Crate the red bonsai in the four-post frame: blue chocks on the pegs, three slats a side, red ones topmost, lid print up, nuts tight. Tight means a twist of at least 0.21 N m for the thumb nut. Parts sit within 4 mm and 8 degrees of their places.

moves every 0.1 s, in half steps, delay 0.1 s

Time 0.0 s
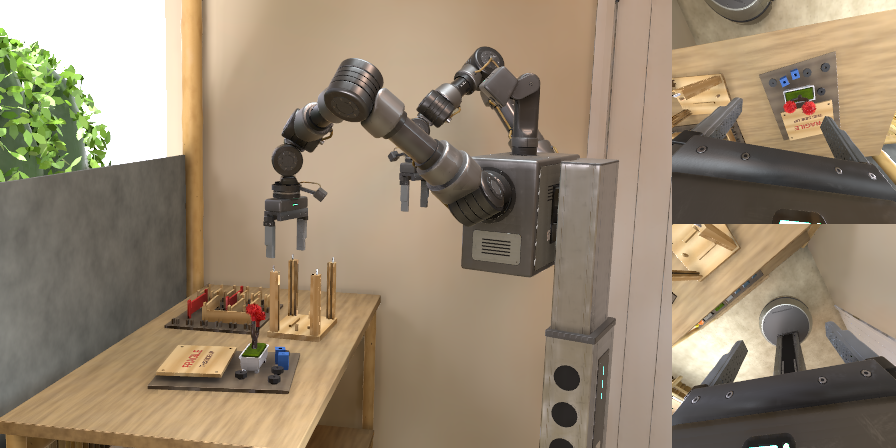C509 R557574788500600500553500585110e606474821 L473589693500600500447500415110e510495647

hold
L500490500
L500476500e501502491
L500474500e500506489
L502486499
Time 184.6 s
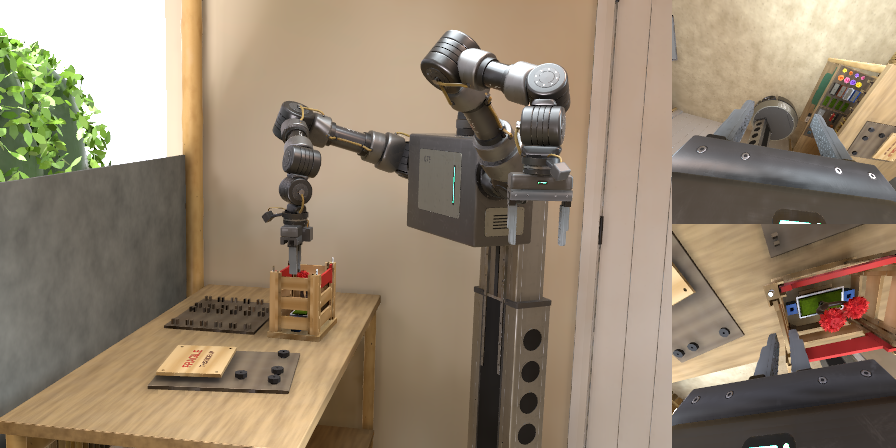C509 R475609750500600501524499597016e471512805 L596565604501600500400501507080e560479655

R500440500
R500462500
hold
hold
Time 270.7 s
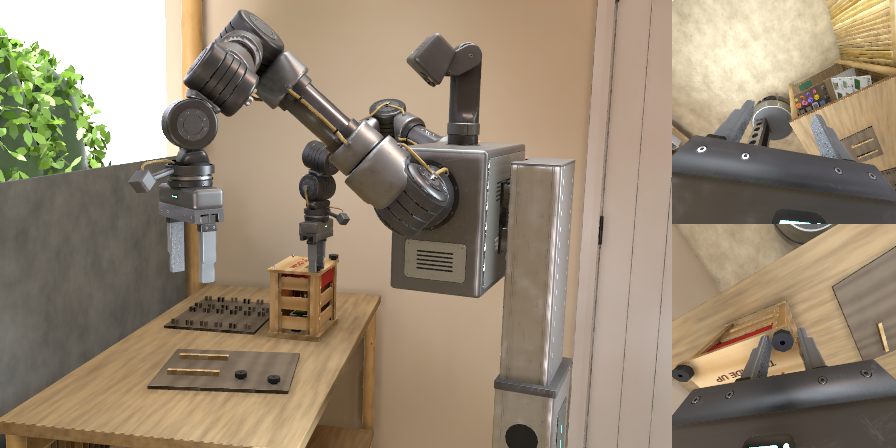C509 R490610746500600500480500402038e536512774 L450565524501600500438501578080e463480584

R501500502500382500500e501504504
R500500500500382500500
R500500500500382500500
R500500500500382500500
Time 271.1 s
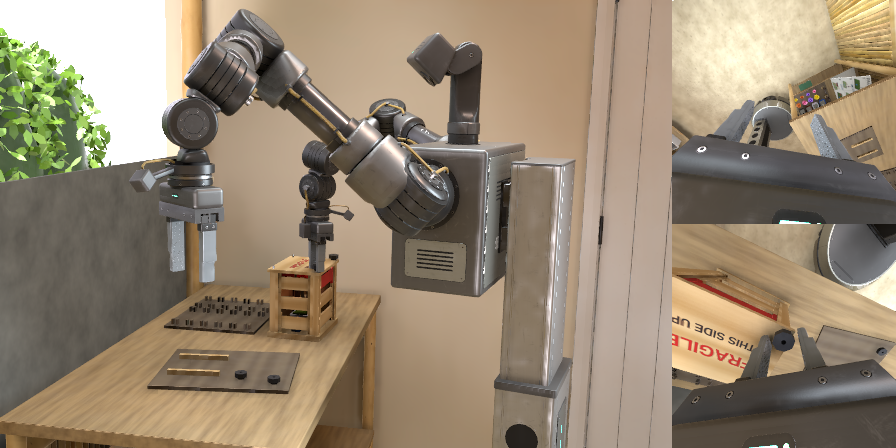C509 R490610746500600500559500420038e536512774 L450565524501600500438501578080e463479584

R500500500500382500500e503498501
R500500500500380500500e501506504
R500500500500398500462
R500500500500474500500
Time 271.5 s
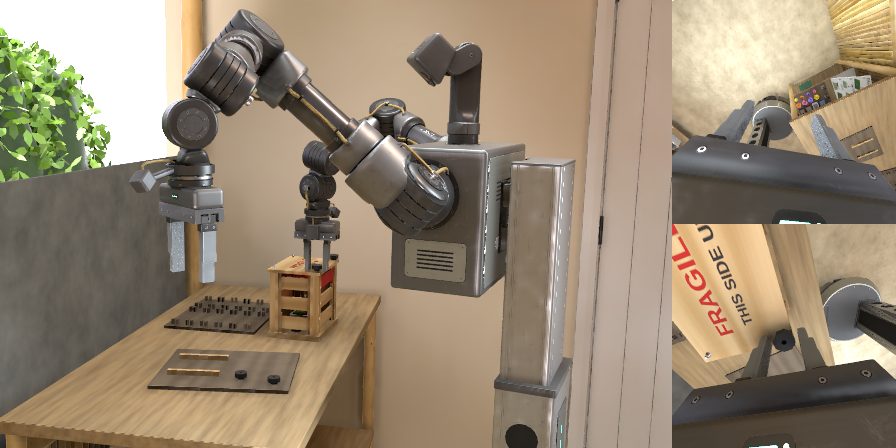C509 R490610746500600500599500486038e536512775 L450565524501600500438500578080e463479584

R500500500500558500500
R500500500500608500500
R500500500500620500500
R500500500500618500500e502510506
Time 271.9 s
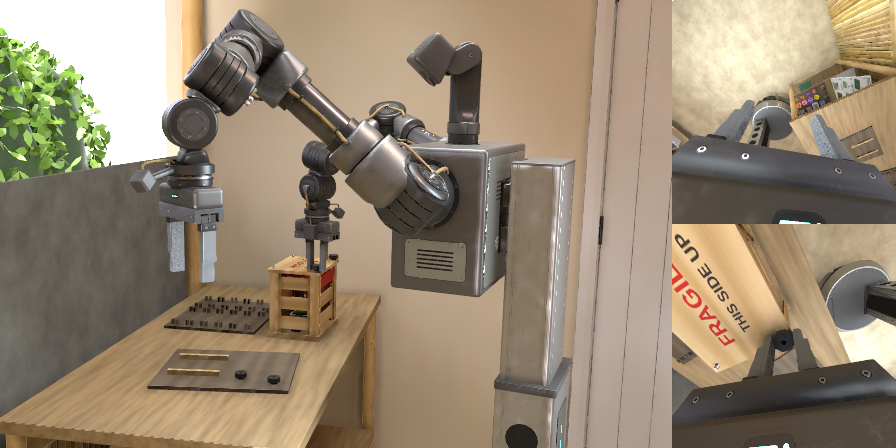C509 R490610746500600500576500435026e536515776 L450565524501600500438501578080e463479584

R500500500500618500500
R502498499500618500500
R502498499500618500500
R502498499500618500500e505510507
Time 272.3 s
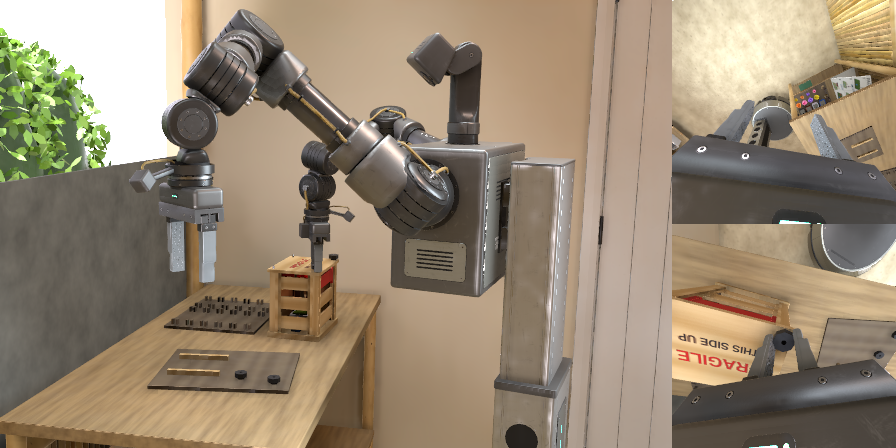C509 R490610746501600500504500400026e537518777 L450565524501600500438501578080e463479584

R502498499500614500500
R501498497500588500500
R499498498500560500500
R499498498499542503500
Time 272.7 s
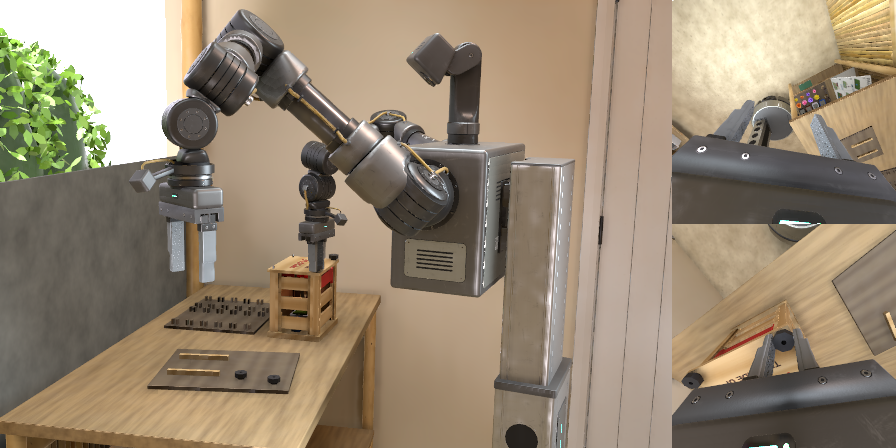C509 R490610746501600500444501417026e537520777 L450565524501600500438501578080e463479584

R499498498499538503500e502496499
R499498498500538500500e500484496
R499498498500544500500e500482494
R499498498500570500500
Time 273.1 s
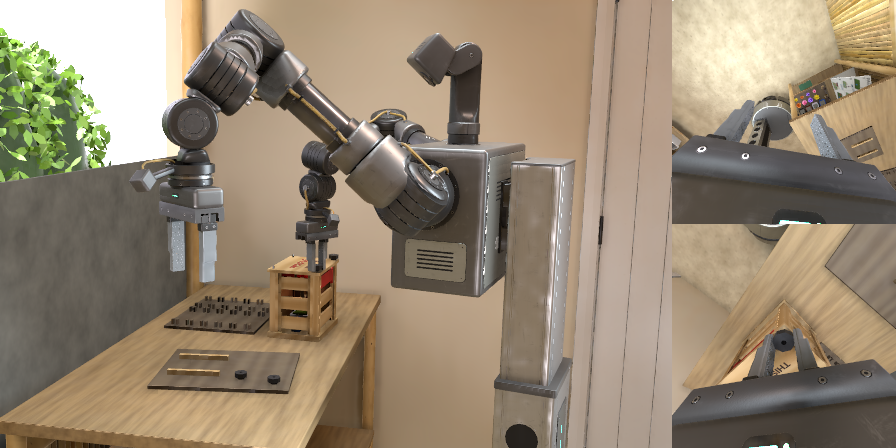C509 R490610746500600500423500436026e537518777 L450565524501600500438501578080e463480584

R499498498500598500500
R499498498501614502500e505506507
R502498499501610502500
R500498500500572500500
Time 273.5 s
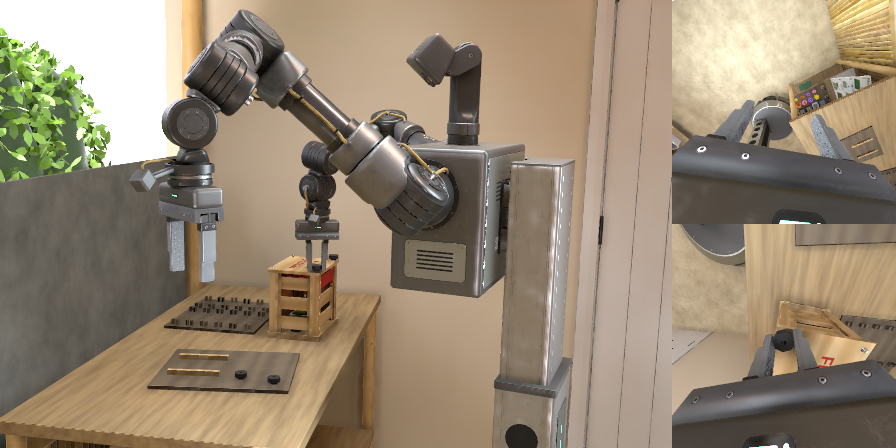C509 R490610746500600500400500495026e537519777 L450565524501600500438501578080e463480584

R500498500500530500500
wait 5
R502496499
hold
hold
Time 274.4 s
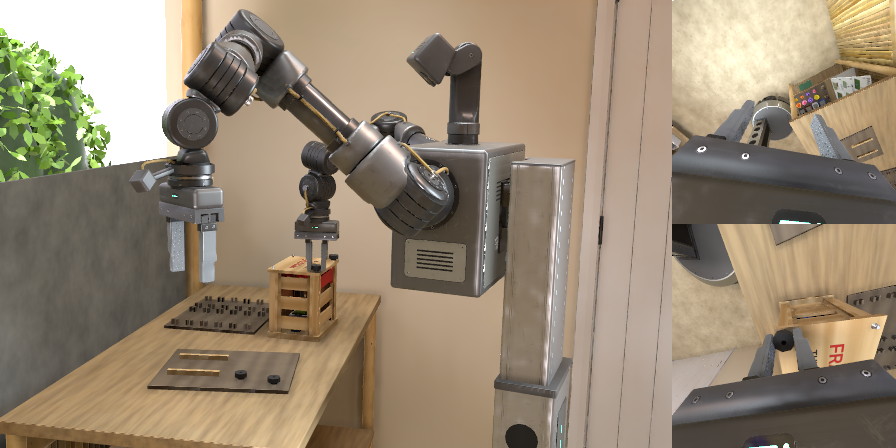C509 R490610746500600500401500517026e537520778 L450565524501600500438501578080e463480584

hold
R502496499501544502500e500480494
R500496500501588502500
R500496500501610502500
R500496500500612500500e501506502
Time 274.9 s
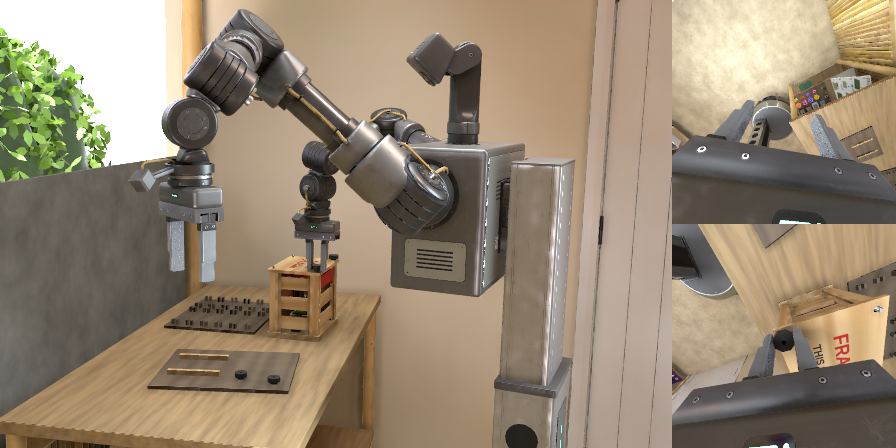C509 R490610746500600499410500544026e537518777 L450565524501600500438501578080e463479584

R500496500500612500500e501490497
R500496500502612499500e498486494
R502496499502612499500
R500496500502598499512e501502502
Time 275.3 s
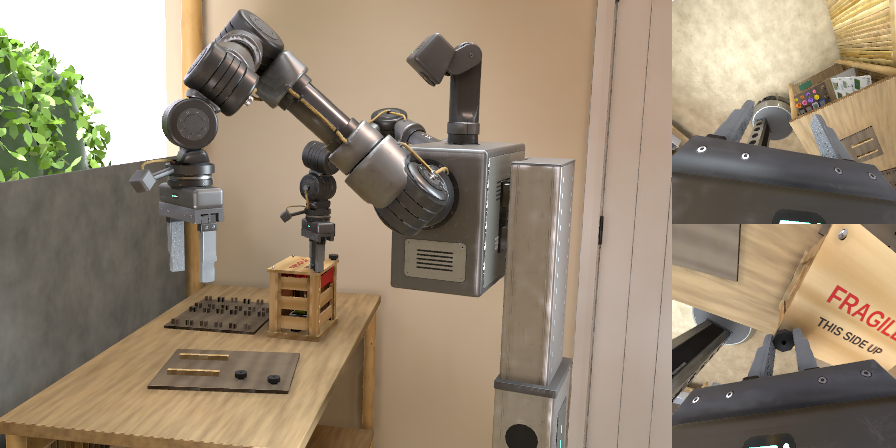C509 R490610746500600499467501594026e537518777 L450565524501600500438501578080e463480584

R502496499503528501500
R500496500503446501500
R502500499500402500500e498488494
R500502500500392500500
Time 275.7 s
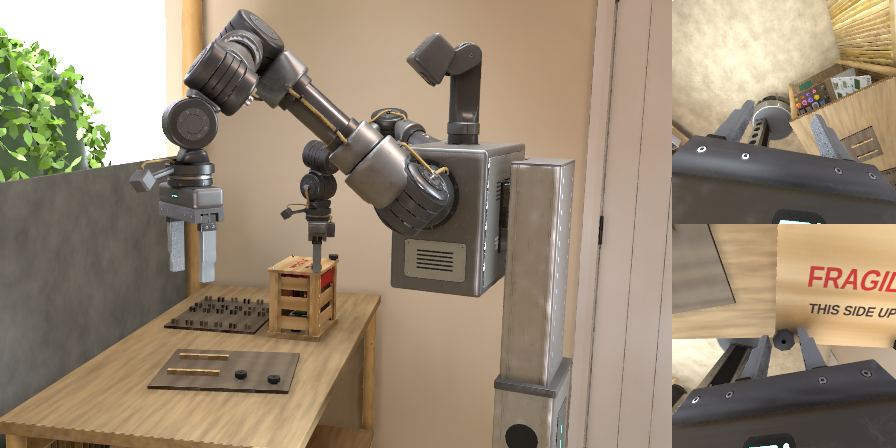C509 R490609746499600500489500599038e537518777 L450565524501600500438501578080e463479584

R501500502500392500500
R501500502500390500500e500484494
R500500500500392500500
R502500499500392500500
